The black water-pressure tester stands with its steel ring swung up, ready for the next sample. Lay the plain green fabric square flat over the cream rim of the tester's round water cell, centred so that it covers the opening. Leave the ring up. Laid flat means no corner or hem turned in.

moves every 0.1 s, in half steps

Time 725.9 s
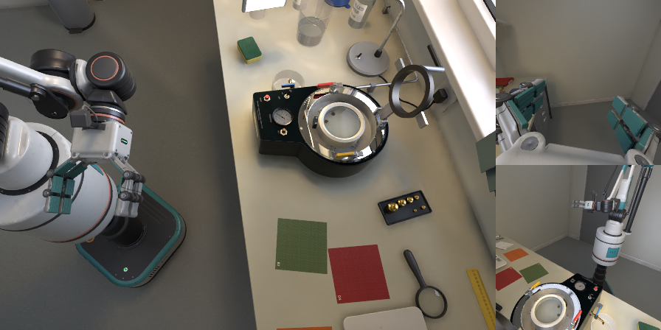C567 R439629282494517402402520509120e359542331

R499498499
R499504499e500506500
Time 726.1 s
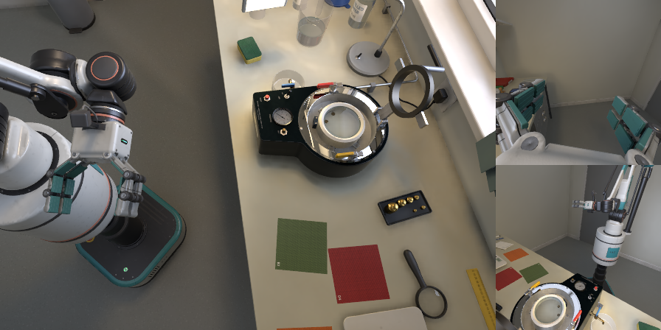C567 R439629282494517402402520509120e359542331

R497516497e500518500
R497532497e500532500
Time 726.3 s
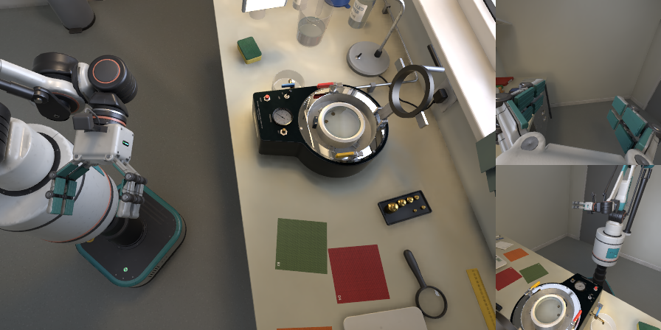C567 R439632282494517402402520509120e359544331

R499544499e509540502
R499548499e511542502
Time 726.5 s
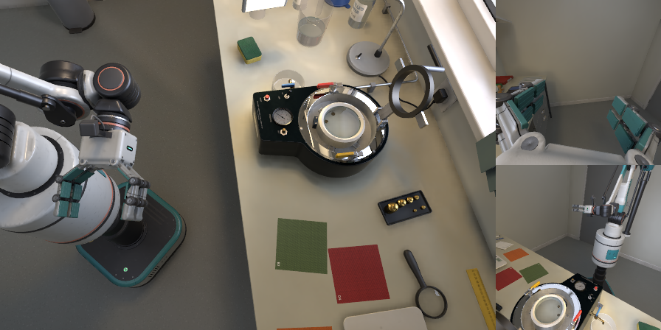C567 R439637282495517402402520509120e360548331

R499542499e503542500
R496540499e499542499
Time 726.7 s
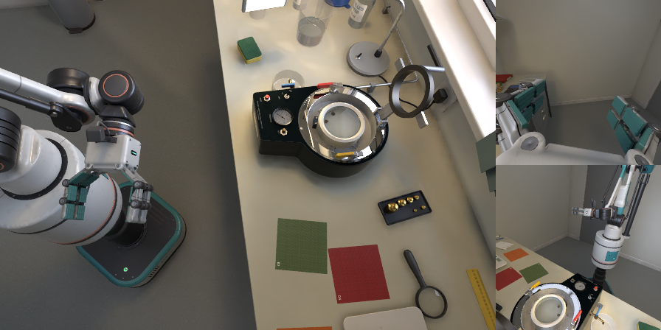C567 R439642282494517402402520509120e361553332

R496534499e491542498
R499520499e483536498
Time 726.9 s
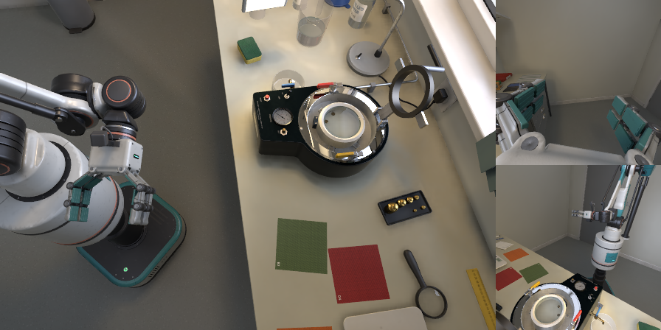C567 R439646282494517402402520509120e360558331

R499506499
hold
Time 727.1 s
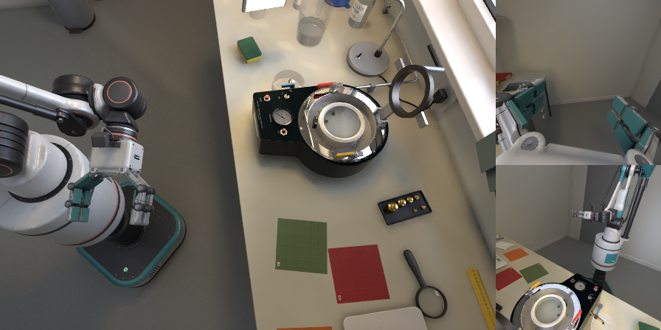C567 R439646282494517402402520509120e358560331

hold
hold
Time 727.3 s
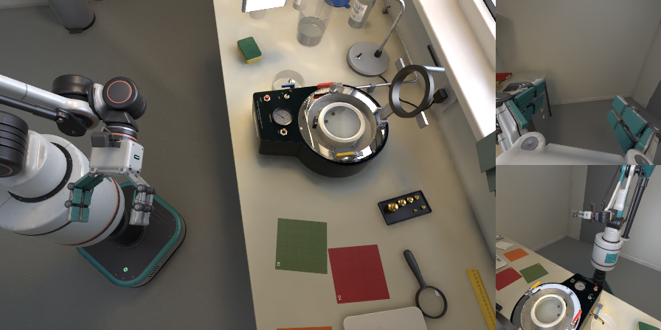C567 R439646282495517402402520509120e358560331

hold
R506510497504500490460
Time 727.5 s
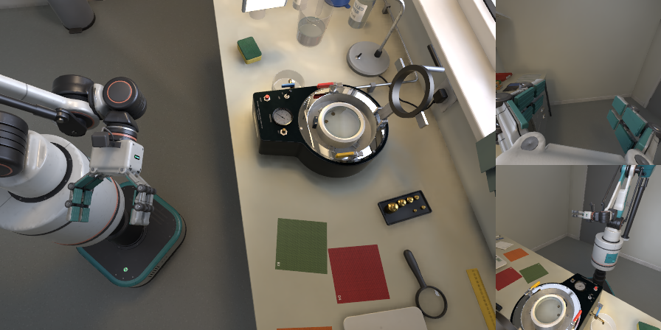C567 R439647282495517402403521509120e359560331

R514522497509502478460
R525534496514504467460
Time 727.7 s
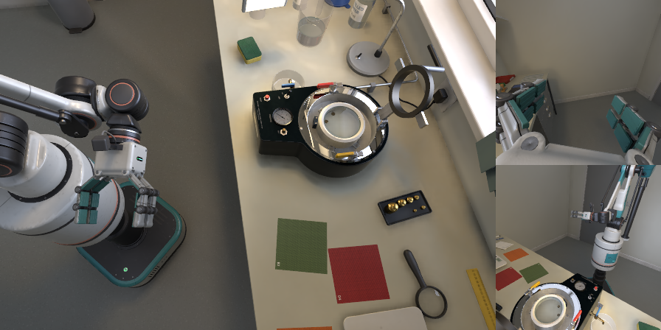C567 R441650281496521402405531511112e360560331

R531544496518504457460
R535550497520506451460
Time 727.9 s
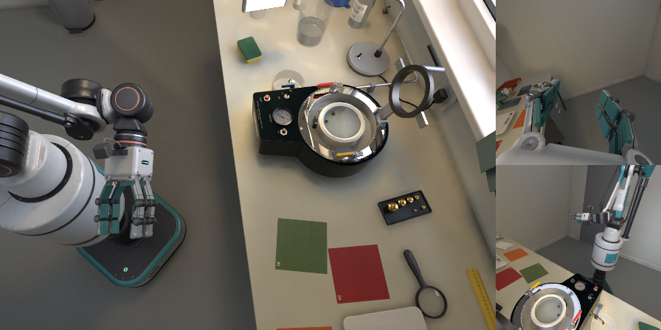C567 R445655281498528404413546515079e363560332

R537550498523510448460
R537550498523512448460
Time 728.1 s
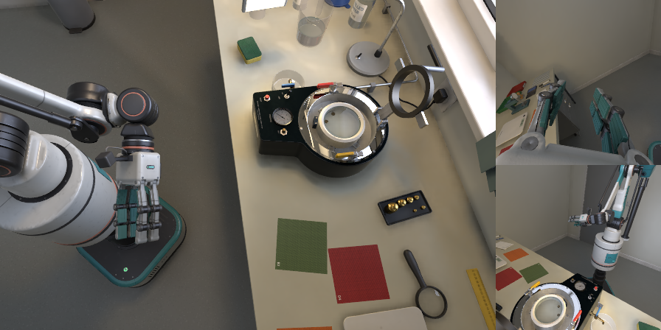C567 R448660281500534406421558521058e367560332

R535552500523512448466
R536550503525514449500
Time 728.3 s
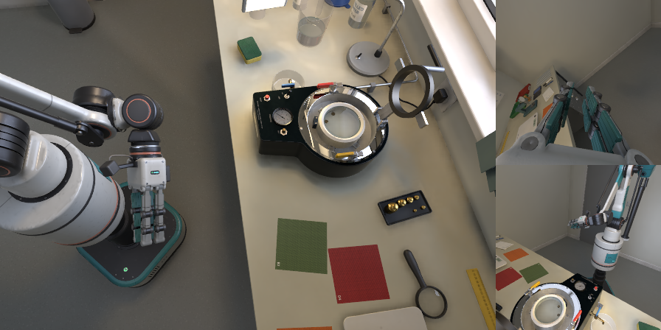C567 R454667281504543410439573532024e371561332

R536548505526516451500
R534546507526520451500
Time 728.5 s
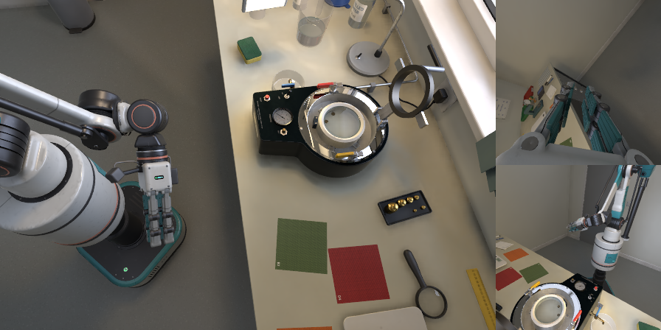C567 R458673282506550414456579543024e374561332

R533544506525522452500
R533544506526522453500
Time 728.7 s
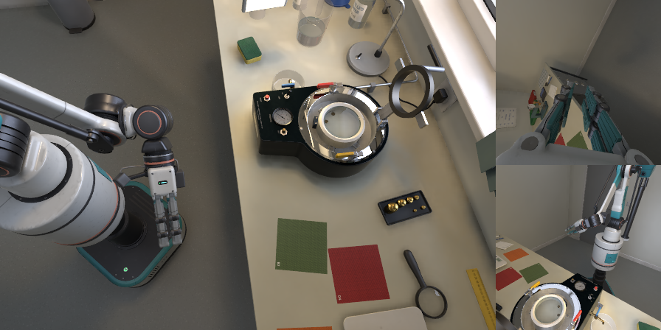C567 R462678282509556418475581553024e377562332

R534542507526522453500
R533540508526524453500
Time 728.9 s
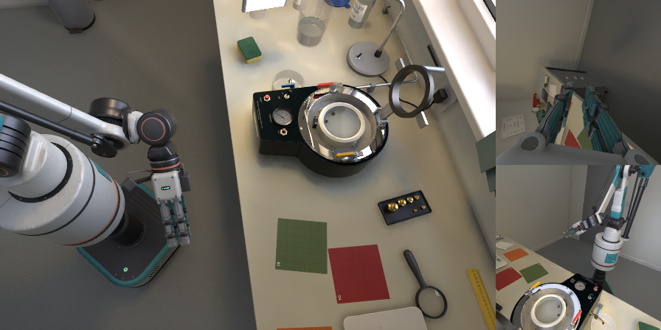C567 R466683283512562423495578562024e380562331

R532538510526526456500
R533538511528528458500
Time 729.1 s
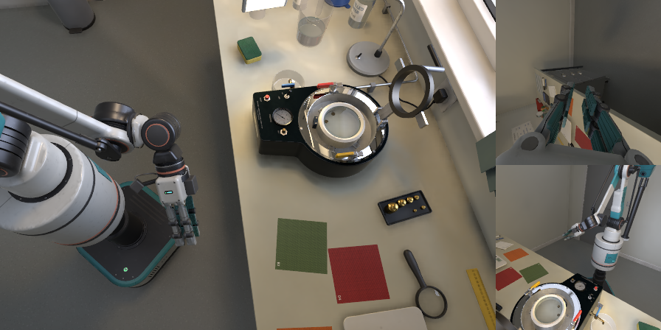C567 R470687284515567428514571569024e383563331

R533536511528528458500
R532534510529530459500
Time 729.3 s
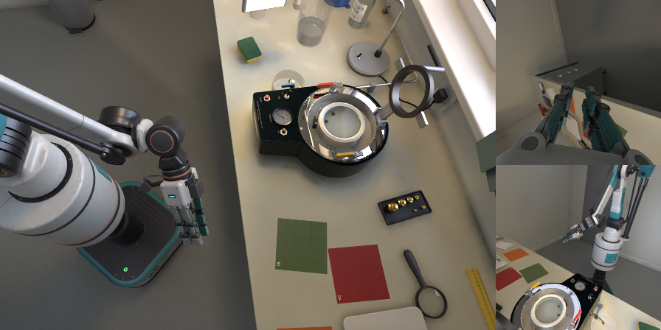C567 R474692285519572433533560573024e386564330

R532532510528532460500
R532530510529532462500
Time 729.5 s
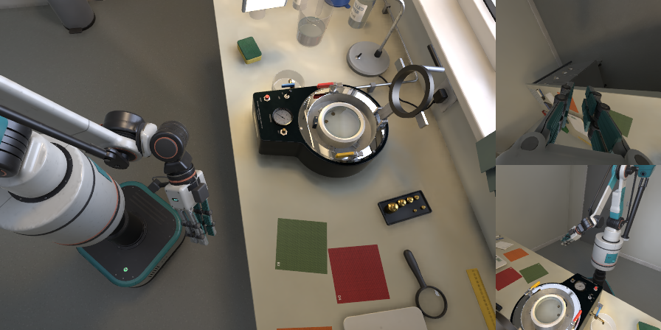C567 R478696286522575438550546573024e389565329

R533528511529532462500
R532526510529532462500
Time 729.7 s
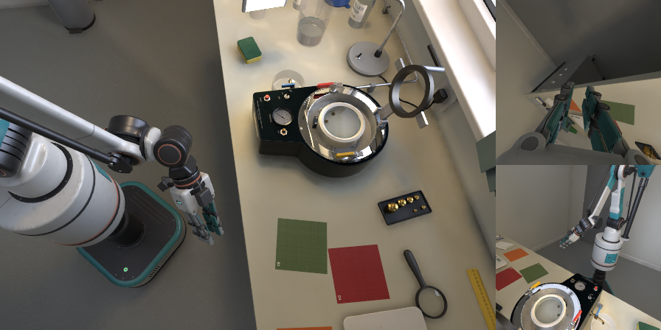C567 R482699288526578443565529570024e392566329

R532526510530534465500
R532524510531534466500
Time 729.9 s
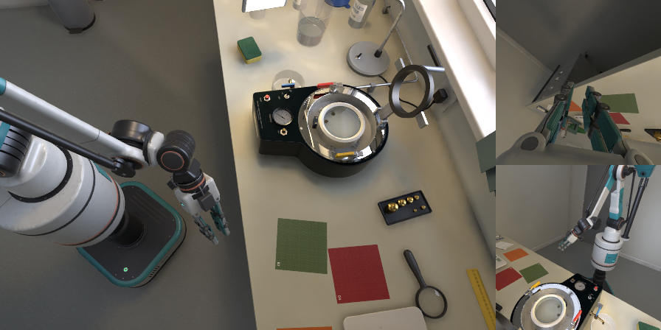C567 R486702289529581449577512563024e395567328

R533522511531534466500
R530520509532536467500
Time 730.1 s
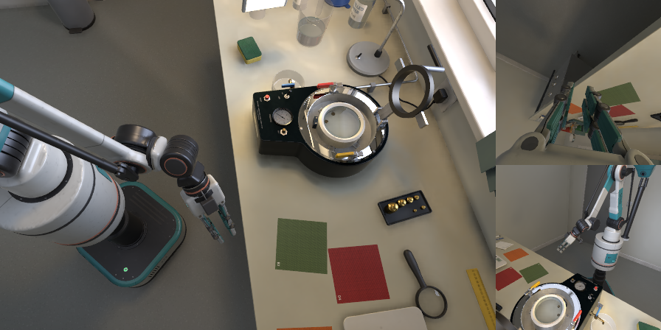C567 R490705290533582454585495552024e397568327

R531518507534536469500
R531516507533536470500
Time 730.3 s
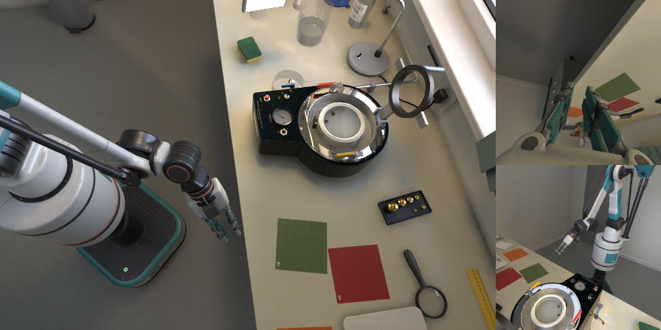C567 R493707290536583458589483542024e400569326

R531516507533538470500
R530514506534538472500
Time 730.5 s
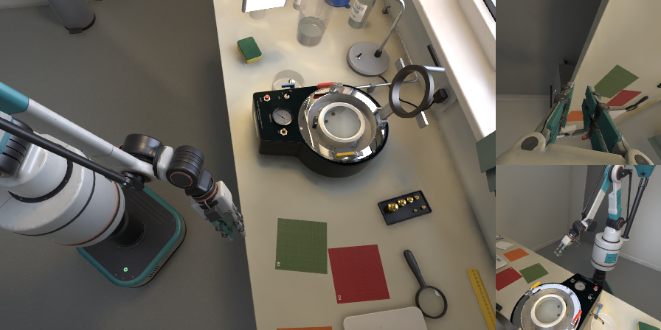C567 R498710291541584464591465521024e403571324

R530512506534536472500
R530512506534536474500
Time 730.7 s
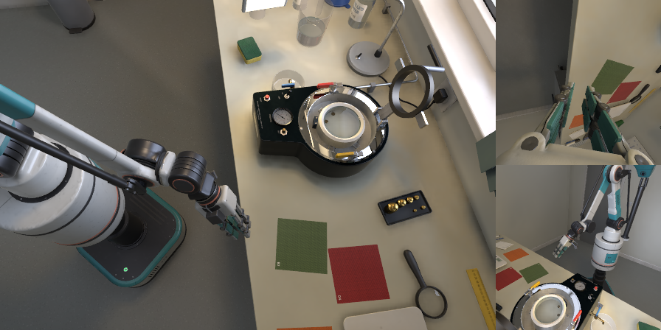C567 R501711292545584469589454503024e405572323

R529510504534538474500
R530508503536538476500
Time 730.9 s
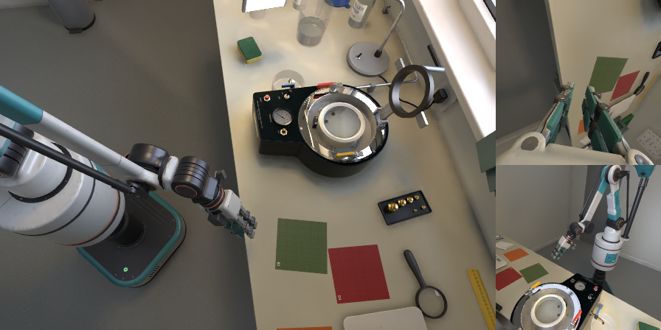C567 R505713292549583473583446484024e407573322

R528506502536538476500
R528506499537538477500
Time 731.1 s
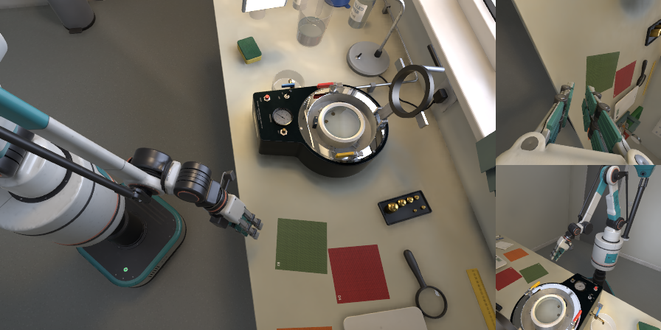C567 R509714292553582477574443464024e409575321

R528504499537536477500
R528504499537536477500
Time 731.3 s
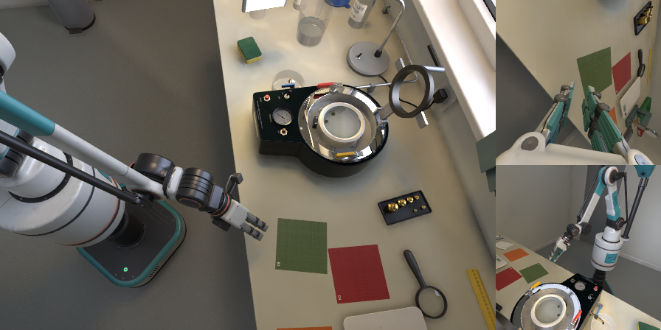C567 R512715292557580481562443446024e411576319

R527502497539536478500
R527502495539536478500
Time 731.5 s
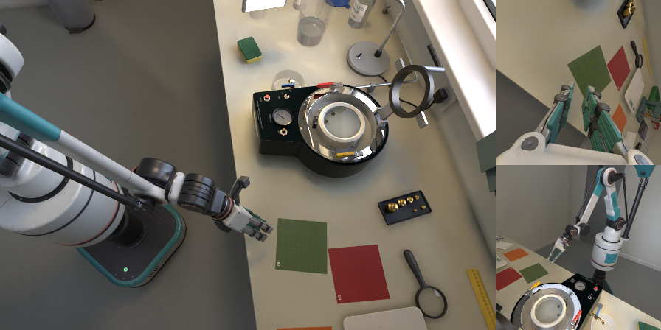C567 R515715292561578484549448430024e414578317

R525500493540538480500
R525498493540536480500
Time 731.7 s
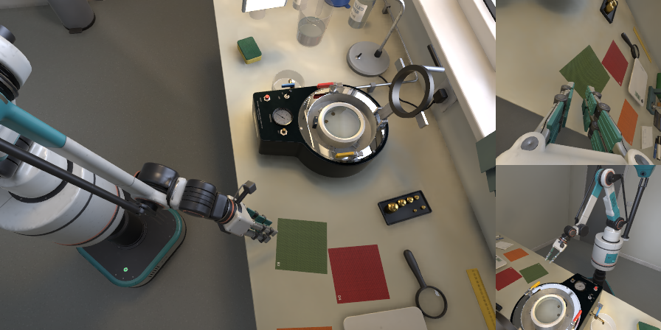C567 R518715291565575487534456417024e416579316

R525498490540536480500
R524498489542536481500
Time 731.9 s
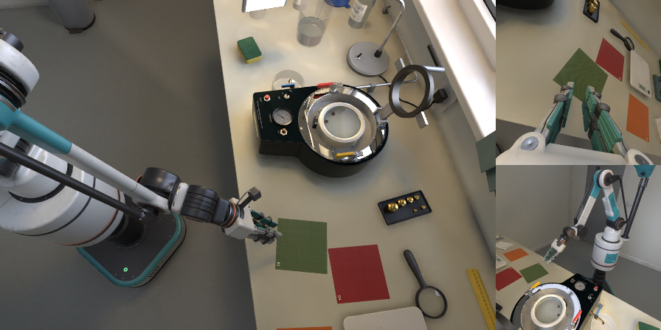C567 R522716290569572489519468407024e417581314

R521498489542534481500
R519496488539530484500
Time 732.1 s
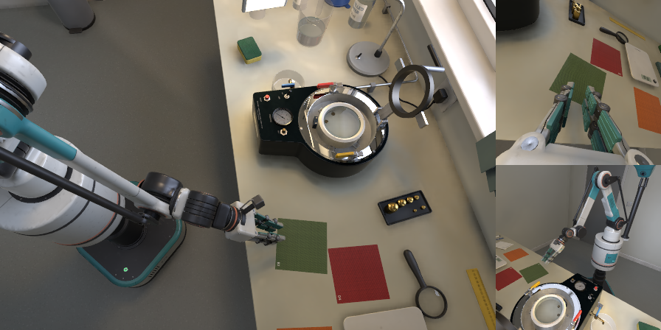C567 R524716289572569491505482402024e419583313

R516494488533526487500
R508496494519516491500
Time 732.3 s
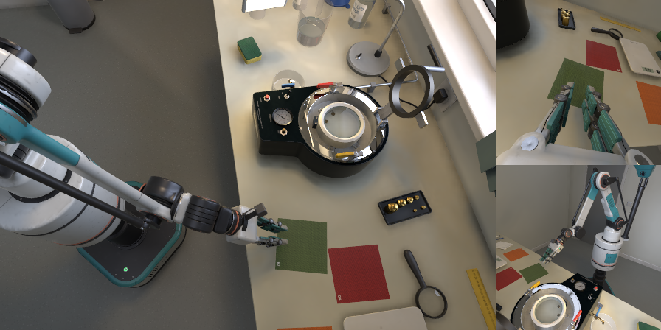C567 R526715287574566492495493400024e420584311

R500496500
R497496500
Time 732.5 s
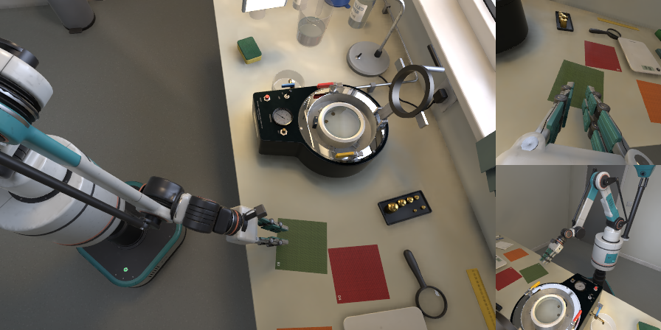C567 R526715288575566492494494400024e421584311

hold
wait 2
R497496500
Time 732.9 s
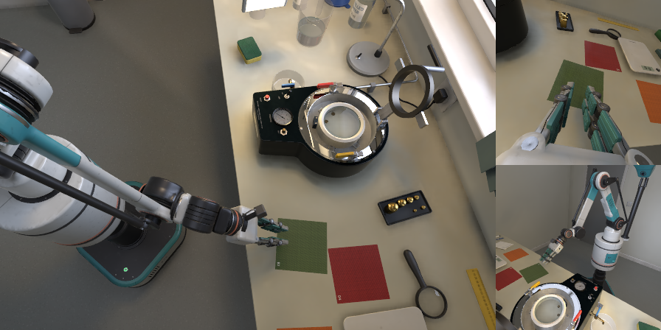C567 R526715287575566492495494400024e421584311

R494494500
hold
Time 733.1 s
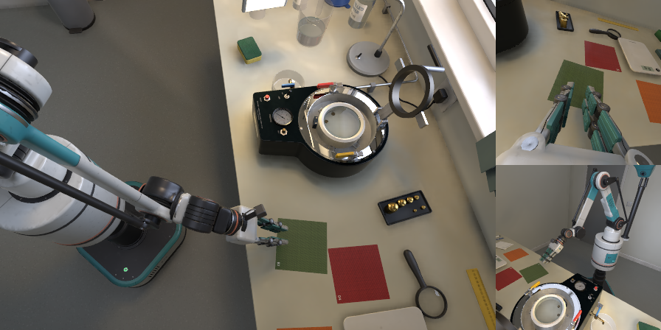C567 R526715287575566492495494400024e421584311

hold
hold
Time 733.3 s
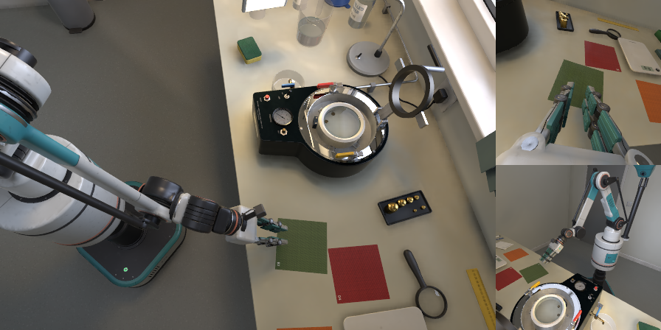C567 R526715287575566492495494400024e421584311

R501496496507506498500
R504496496513510495500
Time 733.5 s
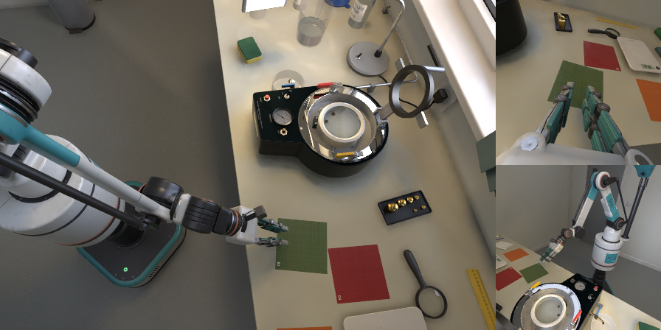C567 R526715287575565492492498400024e421584311

hold
R499496499
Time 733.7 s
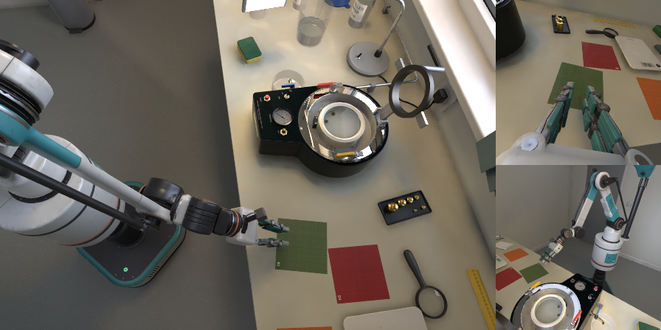C567 R527715287576565492490500400024e421584310

hold
hold
R504514493
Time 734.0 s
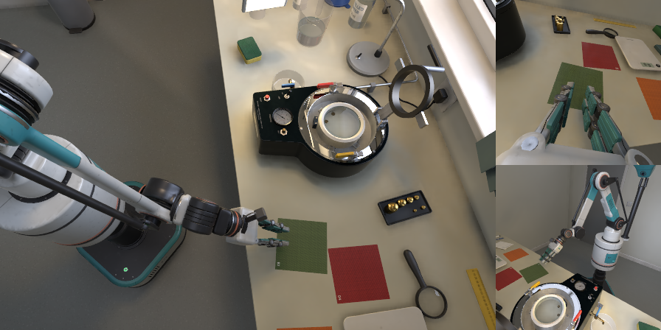C567 R527715287576565492490500400024e421584310

R512532487501498499500
R514542488
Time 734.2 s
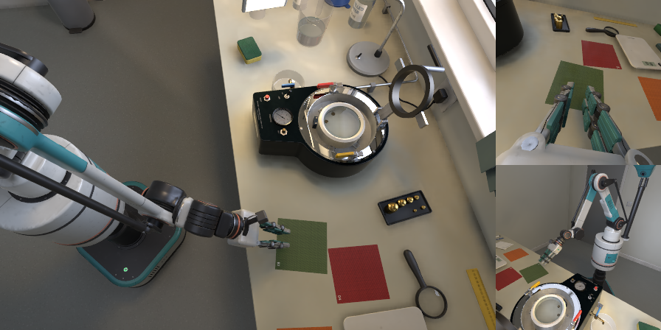C567 R528719286576564493491500400024e424588309

R507542493
R500534497
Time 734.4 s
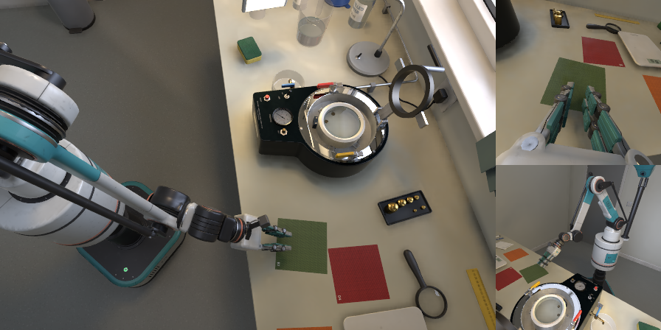C567 R529723285576564493491500400024e428592307

R497522497
R496510499
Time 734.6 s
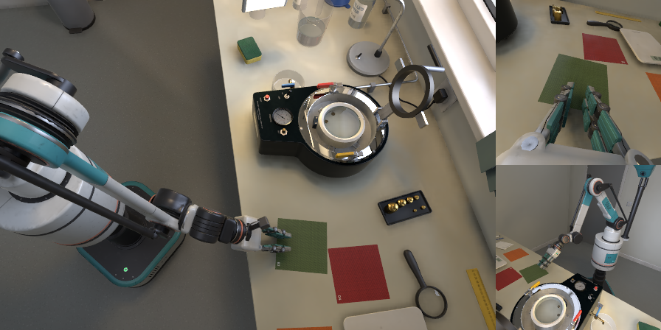C567 R529726285577564493491500400024e430594306

hold
hold
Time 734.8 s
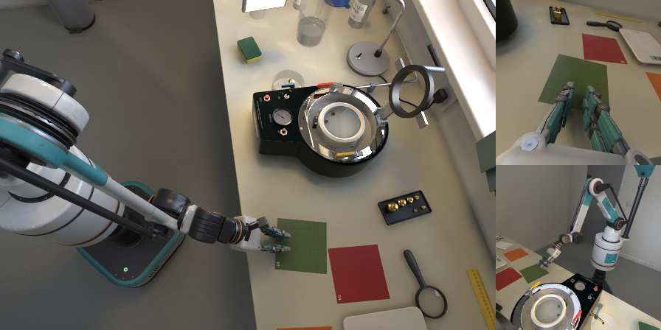C567 R529726285577563493491501400024e430594306

R500506500500500503490
R500506500500500503490
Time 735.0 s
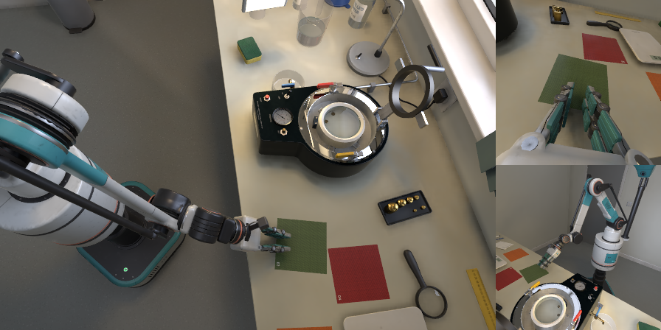C567 R529726285577564493491501400022e430594306

R500506500499500501490
R500504500499500501492
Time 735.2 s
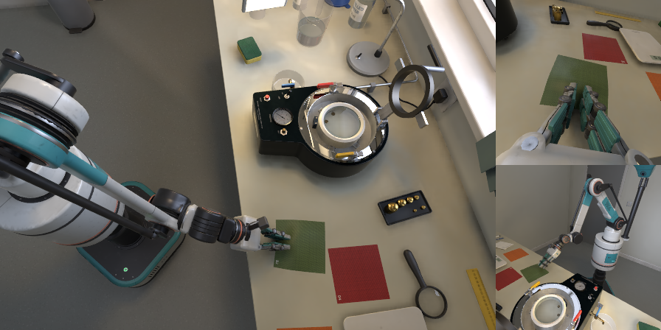C567 R529727285577564493491500400013e430594306

R500504500500500503493
hold
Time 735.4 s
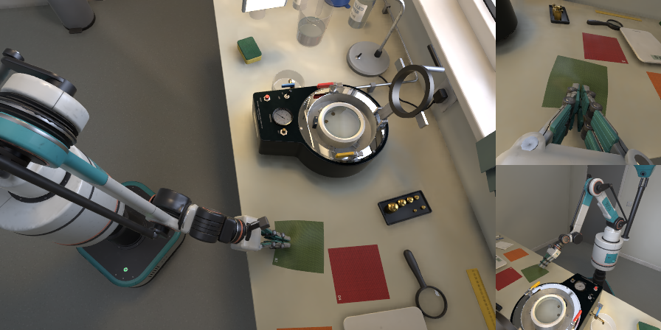C567 R529727285576564493491501400005e430594306

R499502499499500501495
hold
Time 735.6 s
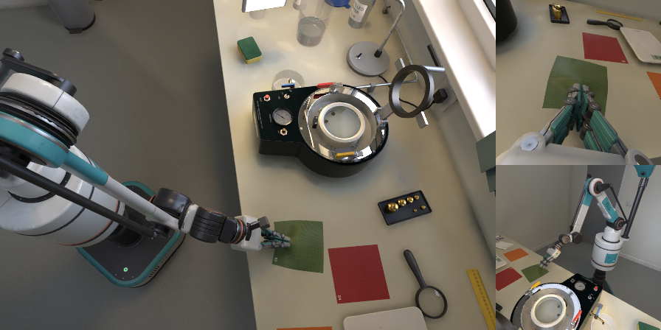C567 R529727285576564493491500400001e430594306

R499502499
hold
R499500499
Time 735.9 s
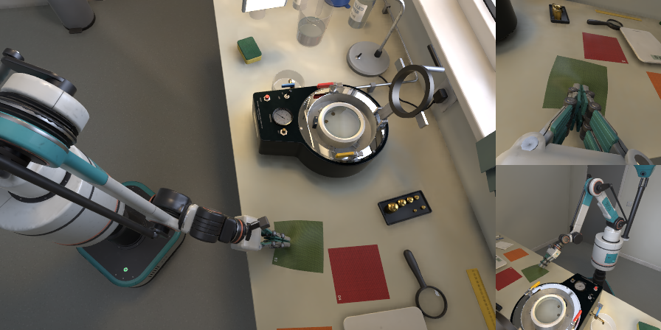C567 R529727285576564493491500400001e430594306

R499482499
R499460499
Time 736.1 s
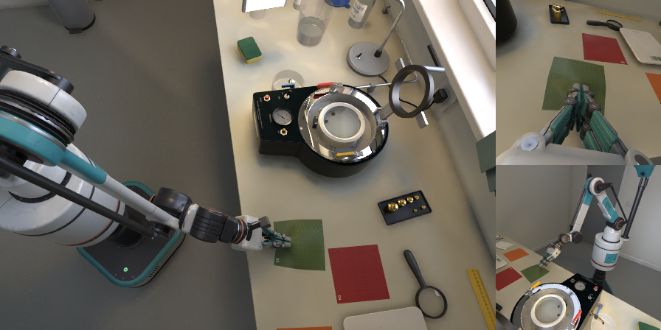C567 R530725284576565493491500400001e429593307

R497434503
R497414506
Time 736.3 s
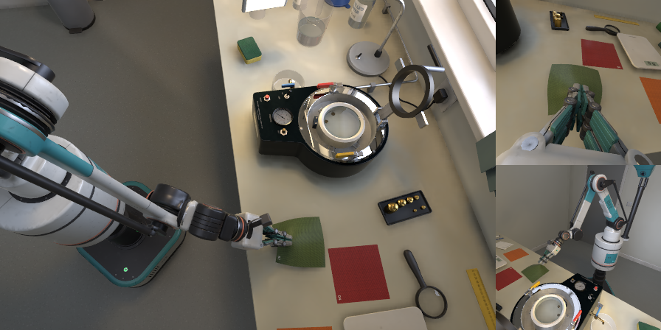C567 R530717285575565493491500400001e425588308

R502402510500498497500
R505396515
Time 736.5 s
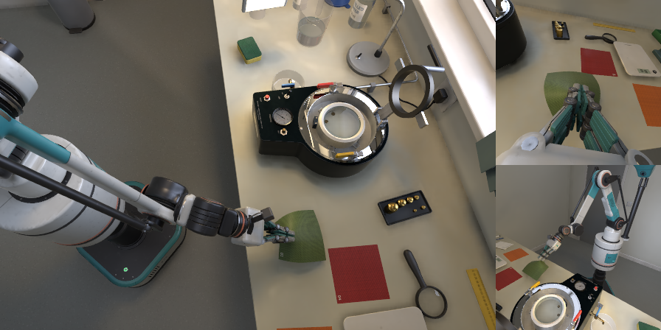C567 R530706286576565494492500400001e417581311

R507392522500494497500
R510394531500490494500
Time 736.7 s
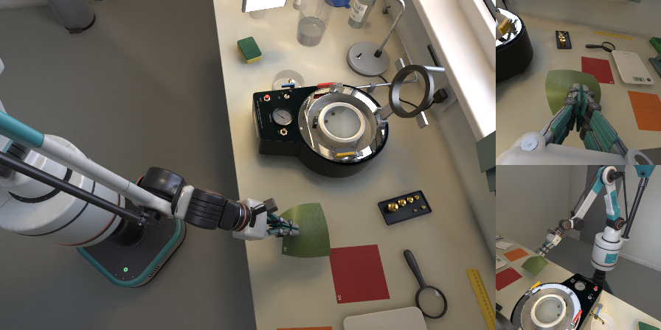C567 R531695289576565496494500400001e409575315

R513398539501484493500
R518402549501478493500
